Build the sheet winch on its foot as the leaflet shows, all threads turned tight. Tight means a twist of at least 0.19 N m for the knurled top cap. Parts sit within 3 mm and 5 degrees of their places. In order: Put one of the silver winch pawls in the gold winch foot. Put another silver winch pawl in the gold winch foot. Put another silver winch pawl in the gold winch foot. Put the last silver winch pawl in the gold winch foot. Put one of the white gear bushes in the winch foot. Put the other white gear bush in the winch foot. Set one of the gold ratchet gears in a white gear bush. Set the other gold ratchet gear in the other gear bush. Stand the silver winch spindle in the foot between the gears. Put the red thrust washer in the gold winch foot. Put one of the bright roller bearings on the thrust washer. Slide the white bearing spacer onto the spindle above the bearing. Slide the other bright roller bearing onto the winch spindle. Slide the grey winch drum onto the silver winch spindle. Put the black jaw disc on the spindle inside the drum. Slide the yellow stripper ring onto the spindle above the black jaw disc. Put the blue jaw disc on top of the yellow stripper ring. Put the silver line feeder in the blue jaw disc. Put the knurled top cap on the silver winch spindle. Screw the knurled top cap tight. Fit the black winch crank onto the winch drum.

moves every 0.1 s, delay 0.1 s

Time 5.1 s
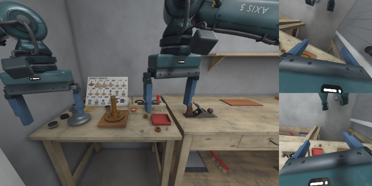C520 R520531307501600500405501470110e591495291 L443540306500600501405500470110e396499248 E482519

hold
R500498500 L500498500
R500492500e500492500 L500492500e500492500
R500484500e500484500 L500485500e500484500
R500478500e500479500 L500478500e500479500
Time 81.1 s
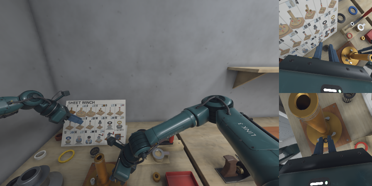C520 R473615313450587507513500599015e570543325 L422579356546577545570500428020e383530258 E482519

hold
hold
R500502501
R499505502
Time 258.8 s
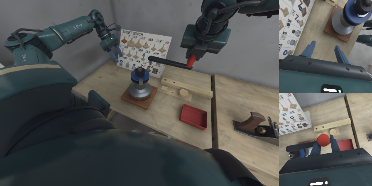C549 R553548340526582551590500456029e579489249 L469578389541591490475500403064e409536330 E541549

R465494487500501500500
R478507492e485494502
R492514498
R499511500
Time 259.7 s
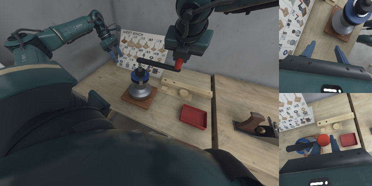C549 R541549336526582551589500455029e571486249 L469578389541591490475500403064e409536330 E541549

R502505505
R500504502
R499504500
R500505500
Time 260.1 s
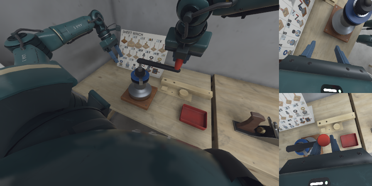C549 R541551338525582550590500456029e571487250 L469578389541591490475500403064e409536330 E541549

R500509500
R499512500
R499511500
R500508500
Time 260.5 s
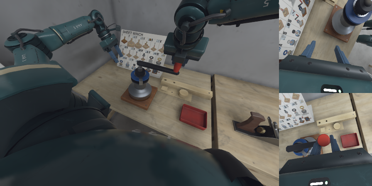C549 R541555338525582551590500456029e571488251 L469578389541591490475500403064e409536330 E541549

R500504500
hold
hold
R500500500500500500522
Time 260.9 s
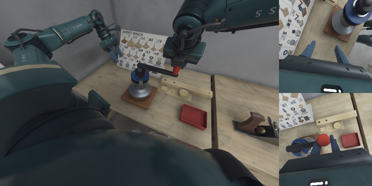C549 R541557338525582551590500456029e571489252 L469578389541591490475500403064e409536330 E541549

hold
hold
hold
hold
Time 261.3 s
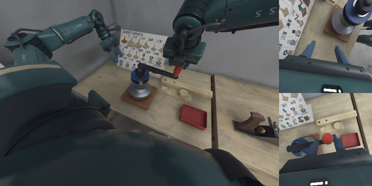C549 R541557338525582551590500456051e571489252 L469578389541591490475500403064e409536330 E541549

hold
R497500493
R493500485
R488497476
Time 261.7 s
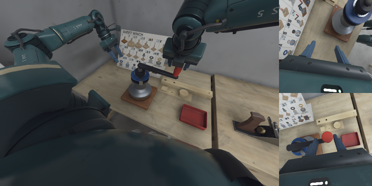C549 R540557335525582551590500456051e571487251 L469578389541591490475500403064e409536330 E541549

R484495469
R482488464
R482482462
R482479464
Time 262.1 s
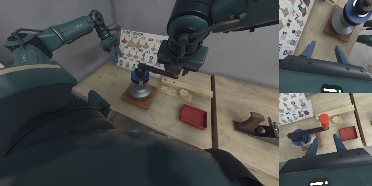C549 R532552320525582551590500456051e570480243 L469578389541591490475500403064e409536330 E541549

R484480467e494483479
R488485476
R492490485
R496495493
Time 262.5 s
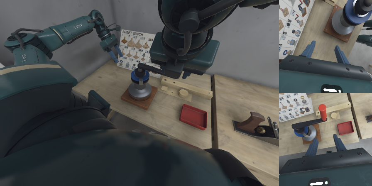C549 R527545309525582551590500456051e568474236 L469578389541591490475500403064e409536330 E541549

hold
hold
R500500500
hold
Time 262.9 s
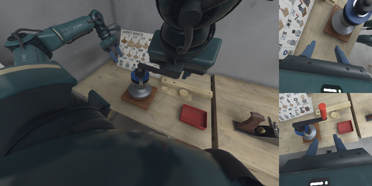C549 R527545309525582551590500456051e568474236 L469578389541591490475500403064e409536330 E541549

hold
hold
hold
hold
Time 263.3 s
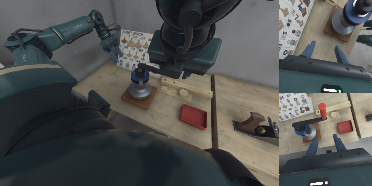C549 R527545308525582551590500456051e568474236 L469578389541591490475500403064e409536330 E541549

hold
hold
hold
hold
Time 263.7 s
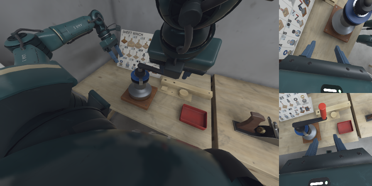C549 R527545308525582551590500456051e568474236 L469578389541591490475500403064e409536330 E541549

done
